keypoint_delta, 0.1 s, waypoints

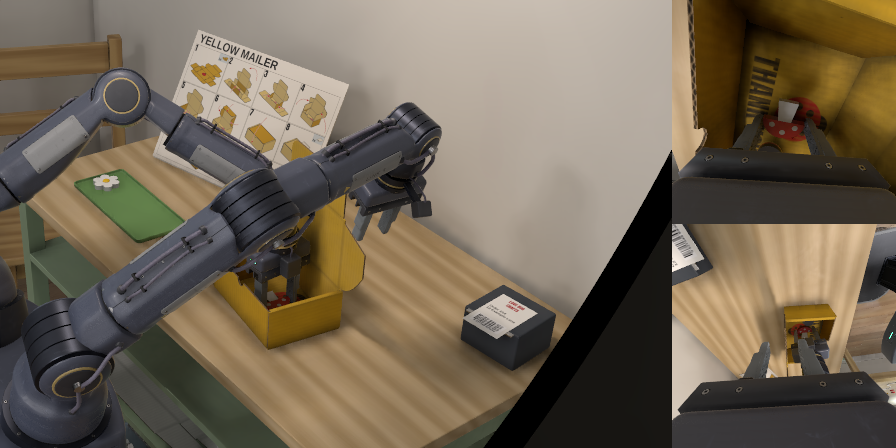R 118 917 1522, -18 94 29, -84 0 -54, 40. L -34 1144 1625, 0 100 0, 76 0 65, 59. Base. Camera 1161, 3 51 86, 100 -7 0

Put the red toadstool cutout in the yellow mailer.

R499500501502500498502500499 L499499500507500506496501493 B499500500
